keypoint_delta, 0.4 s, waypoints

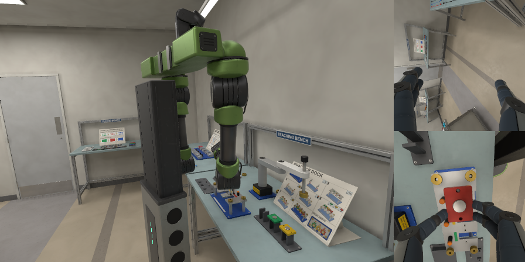R 182 529 1184, -1 100 -2, -97 -1 -26, 40, tips 0 -27 144, 12 29 146, -12 29 146. L -308 389 1467, -39 58 72, 27 82 -51, 126, tips 0 75 145, 12 -74 147, -12 -74 147. Base. Camera 1522, -1 16 99, 100 6 0

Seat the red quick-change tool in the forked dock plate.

R490547507485500496514500503t500526490i500477493m500477493 L500500500
